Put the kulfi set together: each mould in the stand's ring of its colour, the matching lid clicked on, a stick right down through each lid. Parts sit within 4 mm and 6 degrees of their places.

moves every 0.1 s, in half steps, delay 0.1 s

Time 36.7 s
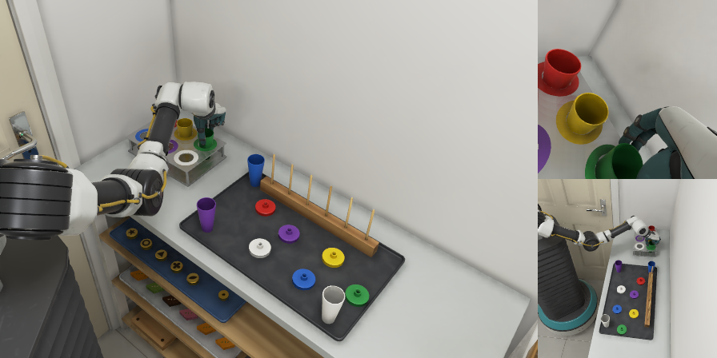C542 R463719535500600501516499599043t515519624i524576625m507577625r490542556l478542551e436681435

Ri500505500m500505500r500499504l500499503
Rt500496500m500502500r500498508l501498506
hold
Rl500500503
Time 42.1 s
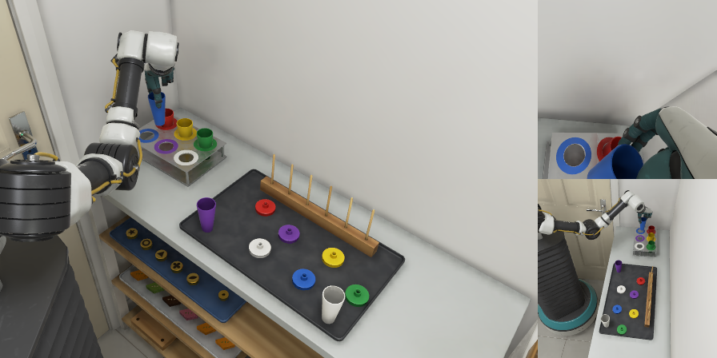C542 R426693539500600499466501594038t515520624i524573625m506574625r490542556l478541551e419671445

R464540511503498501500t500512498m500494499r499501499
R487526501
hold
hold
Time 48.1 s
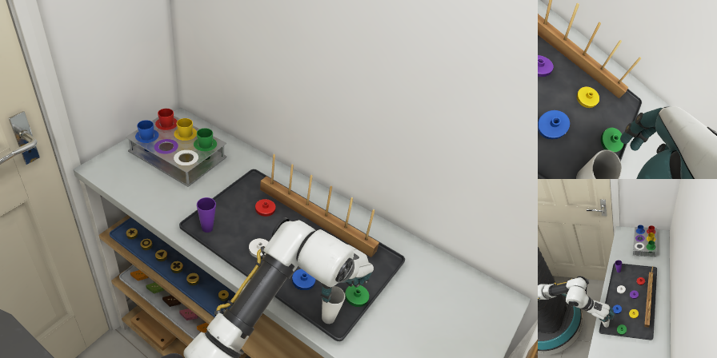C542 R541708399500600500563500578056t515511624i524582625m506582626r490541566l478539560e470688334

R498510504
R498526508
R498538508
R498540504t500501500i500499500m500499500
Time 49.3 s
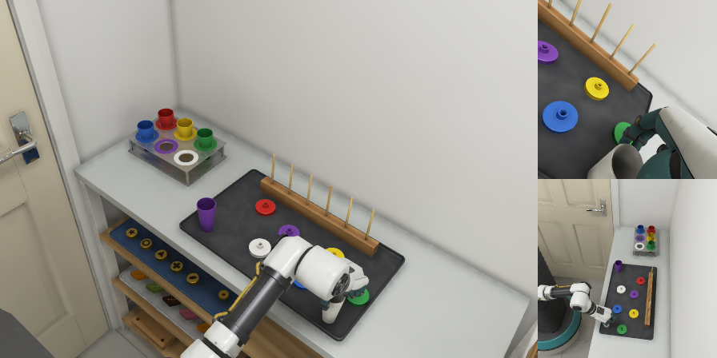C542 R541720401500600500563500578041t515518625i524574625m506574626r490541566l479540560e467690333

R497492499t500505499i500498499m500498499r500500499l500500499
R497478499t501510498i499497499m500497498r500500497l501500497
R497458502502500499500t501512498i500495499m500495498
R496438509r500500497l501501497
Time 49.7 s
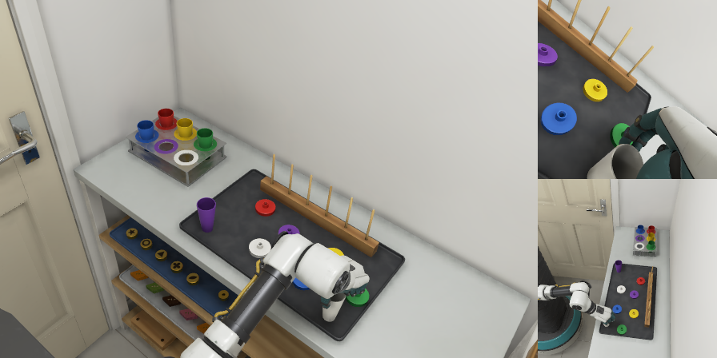C542 R541716401500600500563500578039t515520624i524574625m506574625r490540564l479539558e468689333

R496426519i500494499m500495499r500500497
R494428539l501500498
R492444555r500500497l500500498
R490466556m500495499l500500498
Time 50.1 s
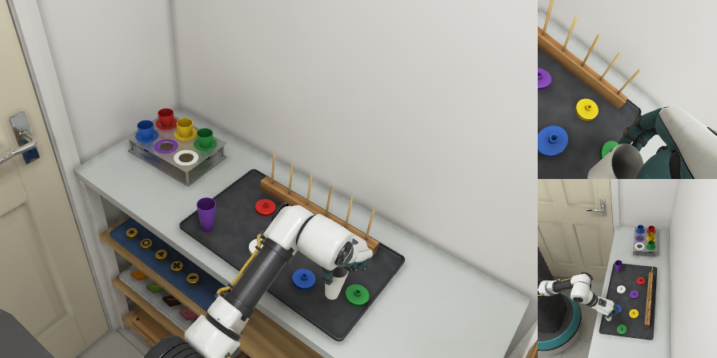C542 R541702409500600500563500578038t515521624i524574625m506573625r490540561l479540555e470682342

R492484543
R495494522r500501497l500501498
hold
R496496498
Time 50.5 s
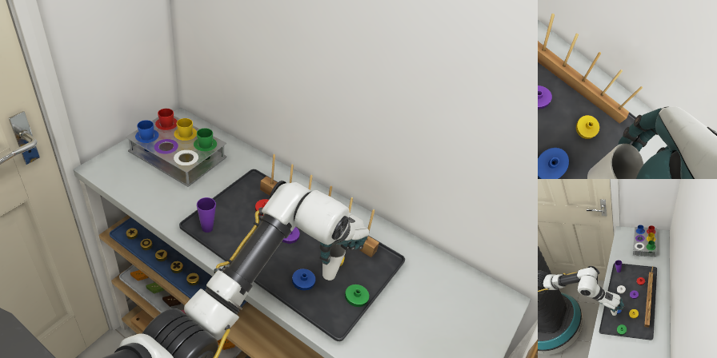C542 R540700415500600500563500578038t515521624i524574625m506573625r490541558l478541553e469678346

Rr500501498l500501498
B500500501
B503504508
Rr499502499 B508511520
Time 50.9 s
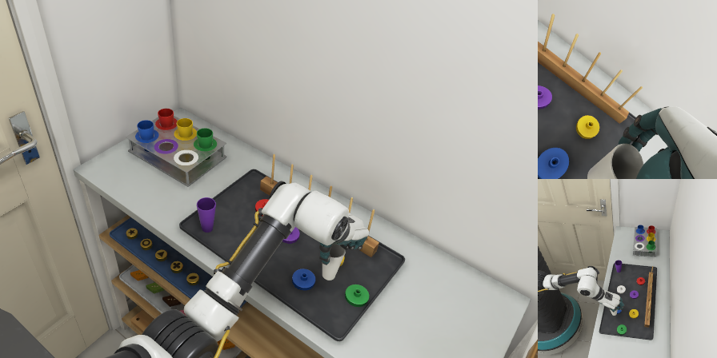C542 R539700416500600500562500579038t515521624i524574625m506573625r490542556l478542551e469678348

B513518534
B517525547
B521530557
R498498504 B524535565
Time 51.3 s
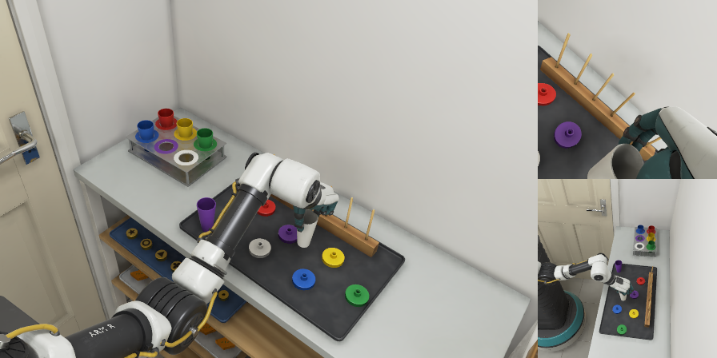C542 R521700448500600500551500586038t515521624i524574625m506573625r490543555l478542551e460678370

B525537570
B525538571
B525537570
B523535566
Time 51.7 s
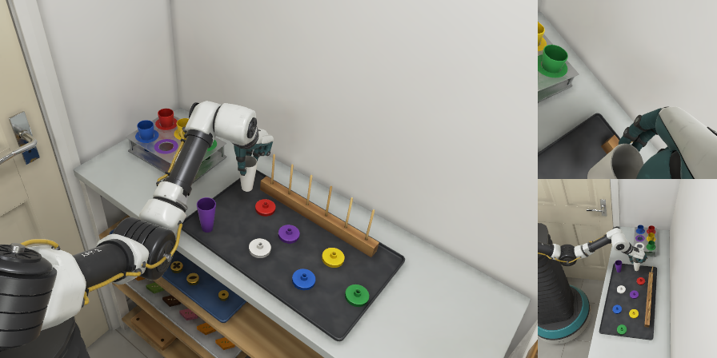C542 R489701488500600500533500594038t515521624i524574625m506573625r490543555l478542551e447678395

B521531559
B517525548
B513519536
B508511522
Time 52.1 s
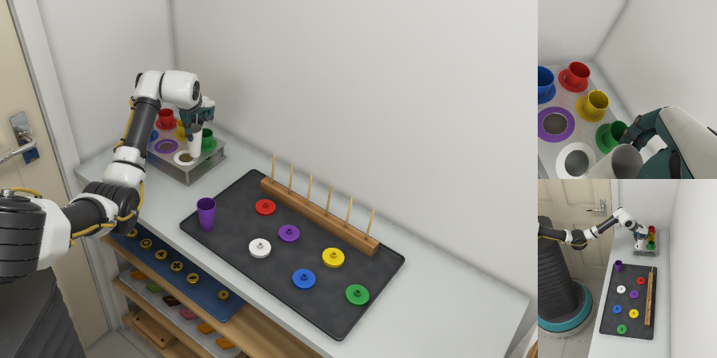C542 R452700518500600500516500599038t515521624i524574625m506573625r490543555l478542551e425679422

hold
hold
hold
hold
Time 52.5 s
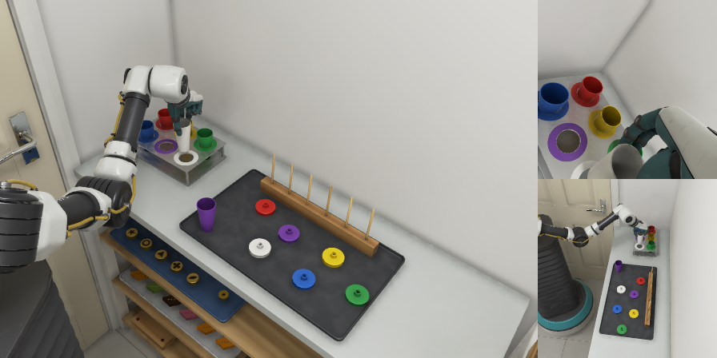C542 R450700519500600500515500599038t515521624i524574625m506573625r490543555l478542551e423679424

hold
hold
hold
hold
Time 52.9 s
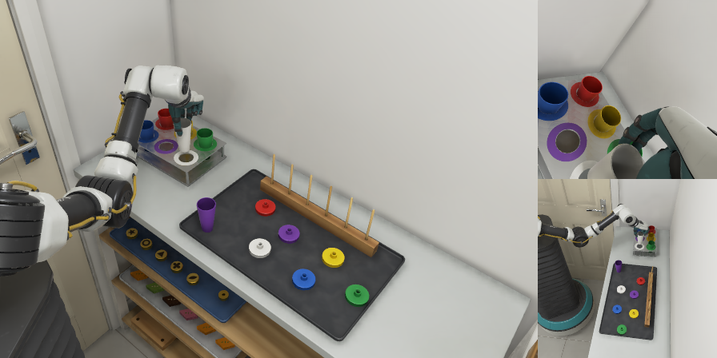C542 R449700520500600500515500599038t515521624i524574625m506573625r490543555l478542551e423678424

hold
R502518492
R504542491
R502564492
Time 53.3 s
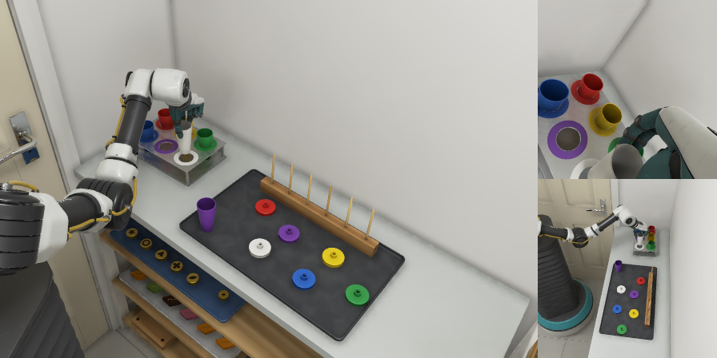C542 R450705518500600500515500599038t515521624i524574625m506573625r490543555l478542551e423680422

R501568497
R499558498
R499536498t501508499i499496500m500496500
R498516497t500503500i500499500m500499500
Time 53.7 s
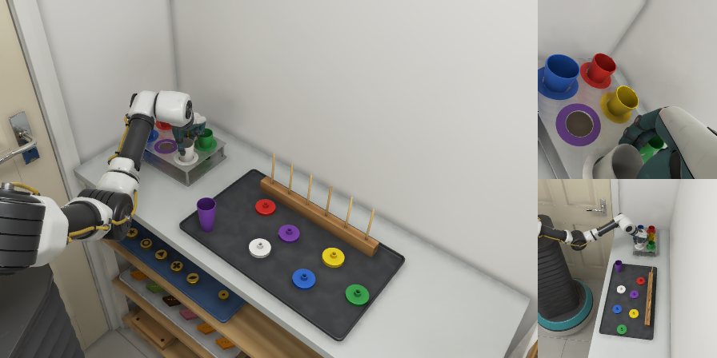C542 R451718518500600500515500599038t515521624i524574625m506573625r490543555l478542551e423683420

R498504497t500499500i500501500m500501500
Rt500497500i500503500m500503500
Rt500495500i500505500m500505500
R497496499t500492500i500508500m500508500r500498504l500498504
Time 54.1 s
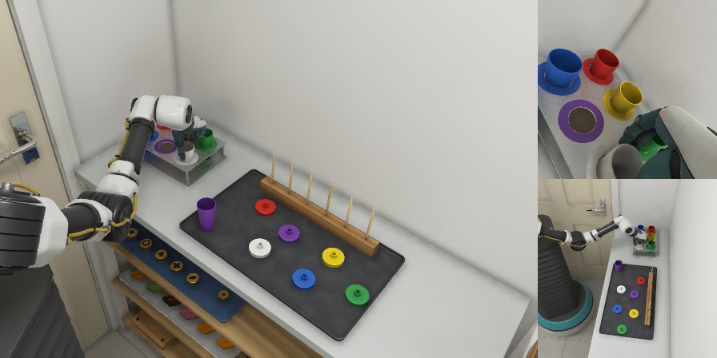C542 R451719518500600500515500599044t515517624i524577625m506576625r490543555l478542551e423684419

Rt500494500i500505500m500506500l500499503
R497494499m500503500r500498507l501498506
R496476498
R498454494r500500502l500500503
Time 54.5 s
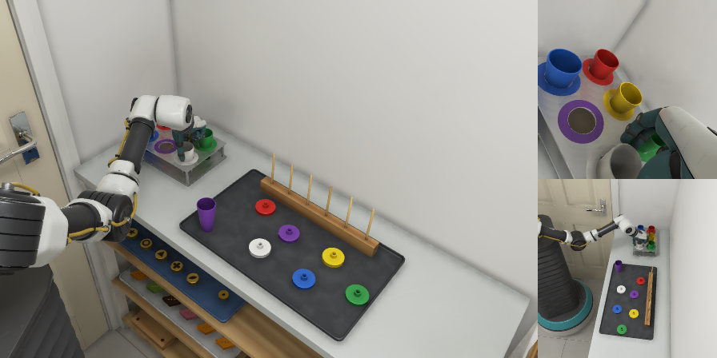C542 R451718518500600500515500599055t515512624i524582625m506582625r490541562l478540556e423684420

R508444471500504500500r500500502l500500502
R518442443498508501500r500500502
R525456420498512501500
R529472408500514500500r500500502l501500501
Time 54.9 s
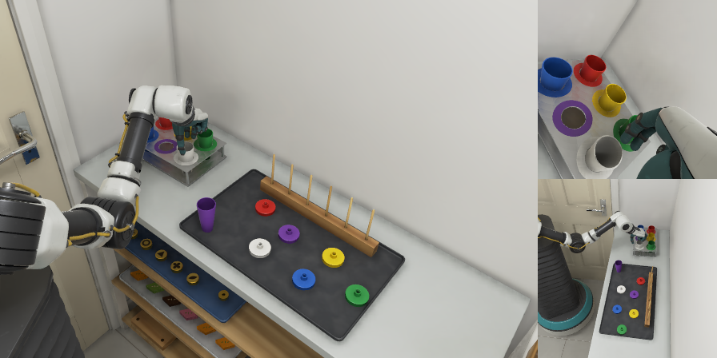C542 R454707508500600500520500598055t515512624i524582625m506582625r490541564l478540558e426688414

R532486401500514500500
R532492401497514499500l501500501
R532496401497514499500r500499501
R532498401498514501500
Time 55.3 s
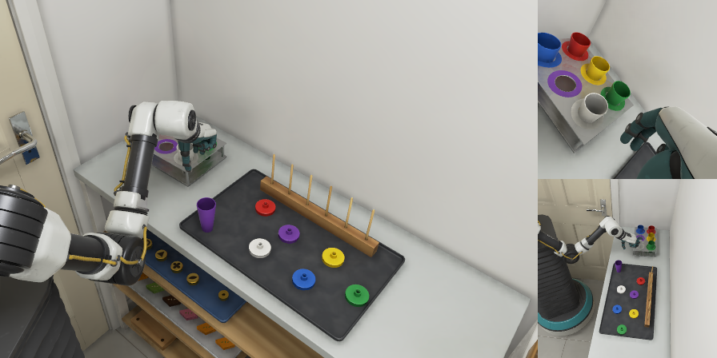C542 R462705486500600500531500595055t515511624i524582625m506582625r490541566l479539559e433698399

R532500404498514501500
R530502405500512500500
R523508424500508500500
R515512445498506501500
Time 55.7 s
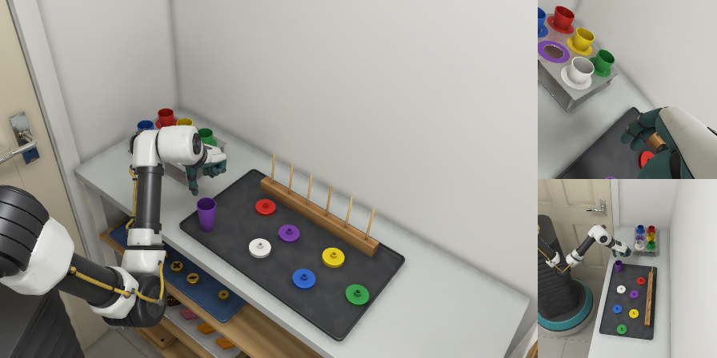C542 R468706467500600501539499592055t515511624i524582625m506582625r490540566l479539559e446701378

R506508472
hold
hold
hold
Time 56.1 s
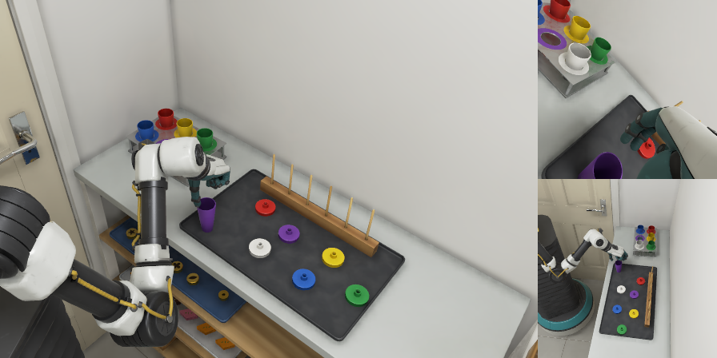C542 R469708464499600500540500591055t515511624i524582625m506582625r490540566l479539559e449701374

hold
hold
R500498500
R498498501
hold
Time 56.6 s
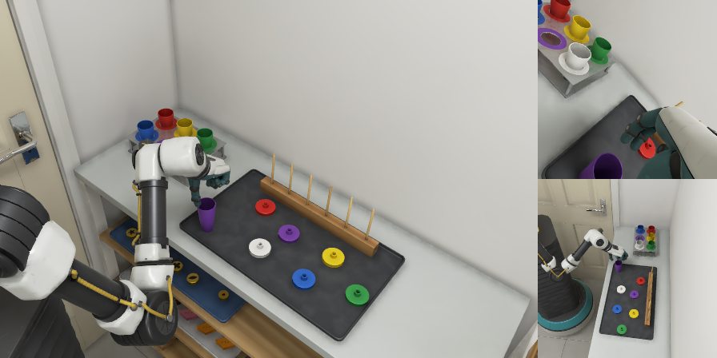C542 R469708464499600500540500591055t515511624i524582625m506582625r490540566l479539559e449701374

hold
hold
R499522503
R498548504501500497500t500501500
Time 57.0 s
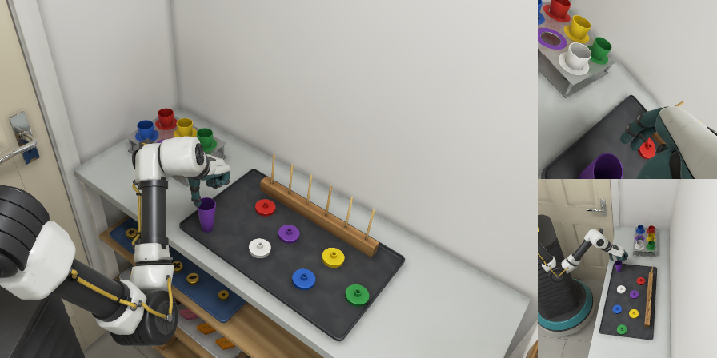C542 R469708464499600500540500592055t515511624i524582625m506582625r490540566l479539559e448701373

R498554501t500506500i499497500m500497500r500500499
R498542501t500505500i500495500m500495500r500501500
R497524499t500501500i500498500m500498500
Rt500505499i500497500m500497499r500500499l500500499
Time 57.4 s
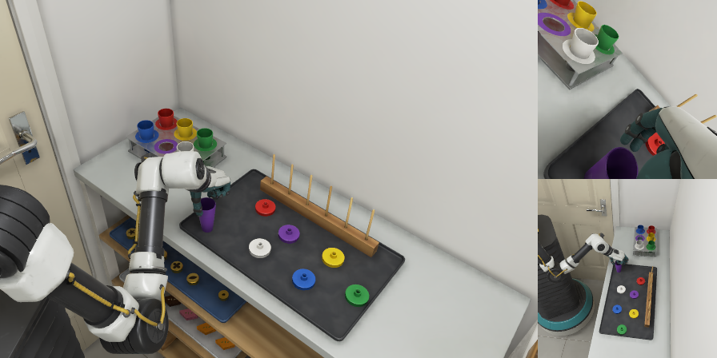C542 R470719464500600500540500592048t515516624i524578625m506579625r490540566l479539559e444703370

Rt500504500i500495500m500495500r500499500l500499500
hold
Rt500503500i500495500m500496500r500500501l500500501
Rt500499500i499500500
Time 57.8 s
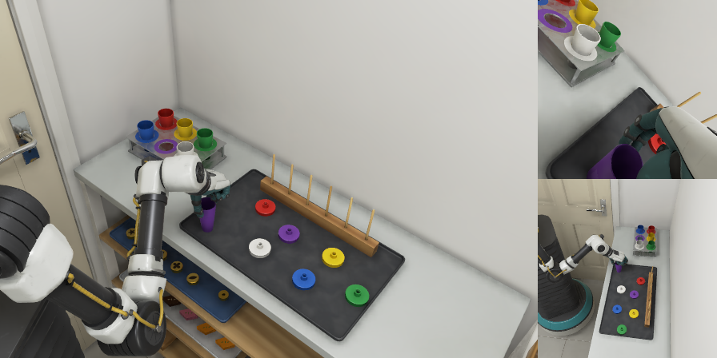C542 R469720464500600500540500592041t515518624i524574625m506574625r490540566l479539559e444703370

R498494501t500504500i500499500r500501499
R498474501t500509499i499497500m500497499r500500497l501500498
R497448502500498500500t501513498i500495499m500496499
R491420513500494500500t501511498m500495499r500500497l501500497
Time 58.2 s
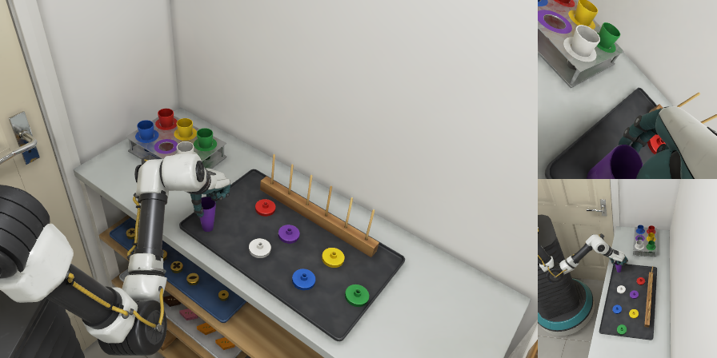C542 R470716465501600500540500592039t515520624i524574626m506574625r490540565l479539559e446702372

R484404527498490501500t501511498i499493499m500493499r500500497l501500497
R471408547498488501500r500500497
R462422567500488500500r500500497l500500498
R454444581500486500500r500500497l500500498
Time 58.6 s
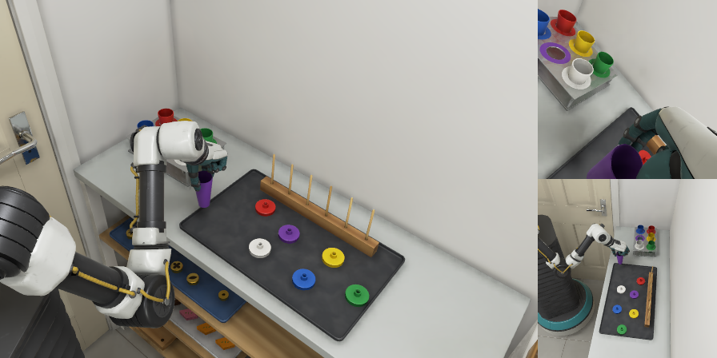C542 R465697472500600500533500594038t515520624i524573625m506573625r490540561l479539556e442698392

R450460589500484500500
R447474593500486500500r500501497l500501498
R447486595502486499500
R447492595502486499500
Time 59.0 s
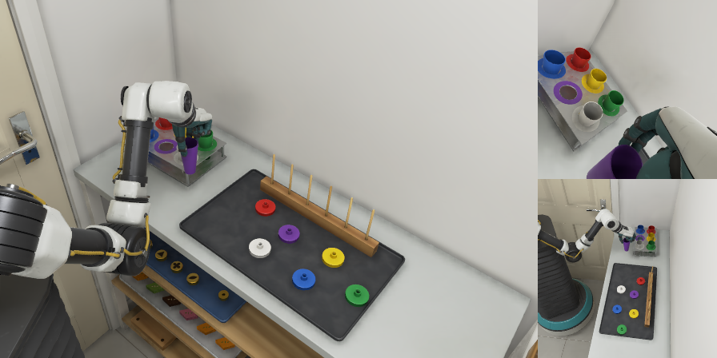C542 R455690493499600499522501597038t515520624i523573625m506573625r490540558l479540553e427689413

R447496595502486499500r500501499l500501498
R447500595502486499500
R446506594502486499500
R448518590502488499500r499501499l500501499
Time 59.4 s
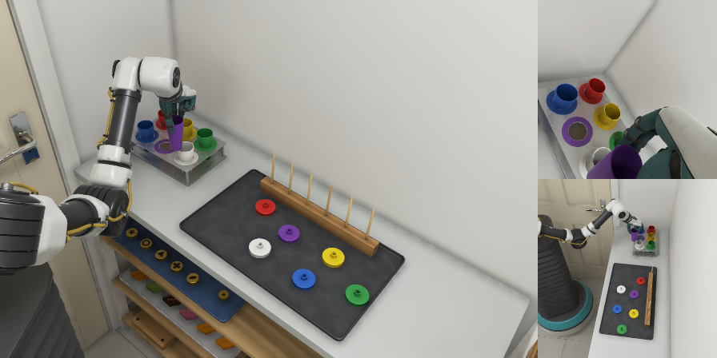C542 R443690514500600499511501599038t515520624i523573625m506573625r490541557l478541551e418677426

R454530581503490501500
R467542556503492501500
R483544530503494501500
R494528509
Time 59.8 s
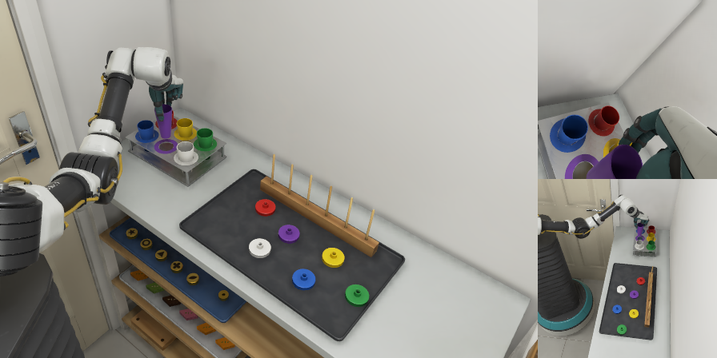C542 R435698530500600499503501600038t515520624i523573625m506573625r490542556l478542551e416668432

R498508501
hold
hold
hold
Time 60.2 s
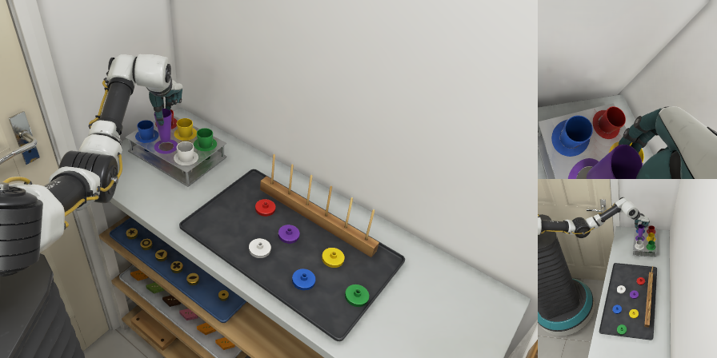C542 R435701531500600500503500600038t515520624i523573625m506573625r490542556l478542551e416669431

hold
R499520498
R501544497
R500564496
R498568497
